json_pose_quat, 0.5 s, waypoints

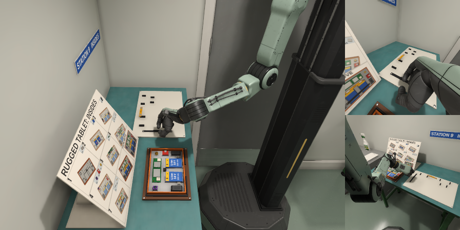R 546 97 46, 45 7 -89, 16 -99 1, 7, tips 22 38 129, 24 75 131, 8 52 90, -14 48 80. Camera 526 906 761, -4 -79 -61, -100 3 3
{"arm": {"position": [0.546, 0.097, 0.046], "rotation": [0.016, -0.969, -0.079, -0.235], "gripper": 0.007, "thumb": [0.022, 0.038, 0.129], "index": [0.024, 0.075, 0.131], "middle": [0.008, 0.052, 0.090], "ring": [-0.014, 0.048, 0.080]}}

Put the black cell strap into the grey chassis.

{"arm": {"position": [0.545, 0.068, 0.030], "rotation": [-0.003, -0.972, 0.008, -0.234]}}
